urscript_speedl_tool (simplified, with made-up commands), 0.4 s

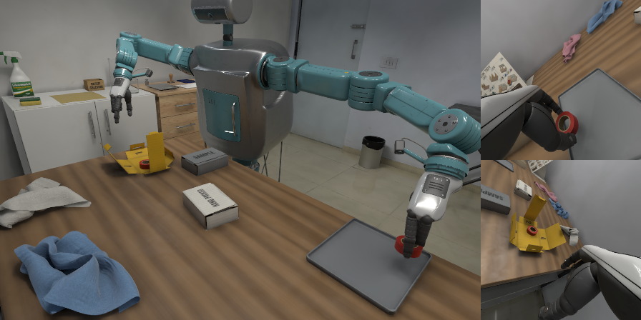R -423 296 1038, 0 100 0, -13 0 -99, 56, tips 15 -2 124, 15 95 126, 7 44 74. L 326 349 426, 0 100 0, 59 0 81, 24, tips 15 -19 124, 15 -72 125, 6 -43 64. Base. Camera 408, 1 40 91, 100 -3 0

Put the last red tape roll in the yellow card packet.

right: speedl(in_tool([0.000, 0.000, 0.000, 0.00, 0.00, 0.00]), a=5)
right: rq_move(104)
right: set_thumb([0.000, 0.000, 0.000])
right: set_index([0.000, 0.000, 0.000])
right: set_middle([0.000, 0.000, 0.000])
left: speedl(in_tool([0.019, -0.001, -0.188, 0.00, 0.00, 0.02]), a=5)
left: rq_move(231)
left: set_thumb([-0.001, 0.004, -0.002])
left: set_index([0.000, -0.007, 0.002])
left: set_middle([0.000, -0.003, -0.002])
set_base([0.000, 0.000, 0.000])
